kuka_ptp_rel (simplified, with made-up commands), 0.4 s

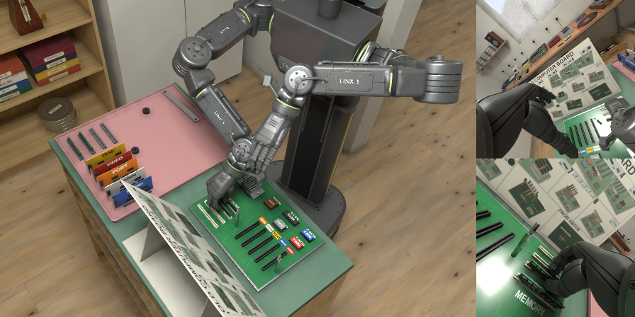R joints 92 8 -116 90 56 -73 109, 542 11 47, -4 -2 -100, 96 -26 -3, 15, tips 13 25 104, 20 53 105, 6 53 105, -8 35 52, -18 33 48. L joints 137 36 -118 111 89 -67 73, 515 113 330, 0 0 -100, -100 0 0, 81, tips 13 10 103, 18 -89 104, 3 -90 105, -11 -90 102, -24 -88 86. Torso joints 757. Base. Camera 1150 473 1202, -52 -35 -78, -61 79 4

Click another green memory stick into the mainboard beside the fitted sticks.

R: PTP_REL {A1 7.87, A2 10.93, A3 -4.03, A4 8.46, A5 2.33, A6 4.41, A7 -2.95}
R: GRIP(17.6)
R: SET_ring({ring_x 0.0, ring_y 0.3, ring_z 2.6})
R: SET_little({little_x 0.0, little_y -0.2, little_z 1.2})
L: PTP_REL {A1 0.05, A2 -0.09, A3 0.07, A4 -0.15, A5 0.15, A6 -0.08, A7 -0.11}
SET_torso({t1 -1.0})
